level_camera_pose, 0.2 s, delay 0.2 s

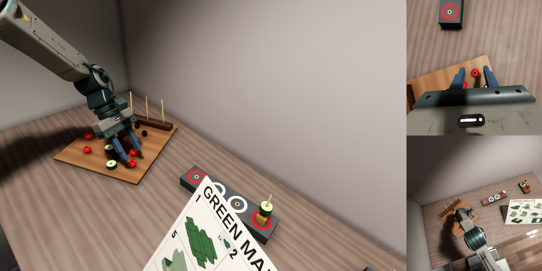R -182 471 515, 43 87 -26, -52 0 -85, 43. Base. Camera 547, 5 61 79, 100 -8 0
R454618379543587474448500415043 B500500500

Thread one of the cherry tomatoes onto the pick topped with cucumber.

R455620379543587474448500415043
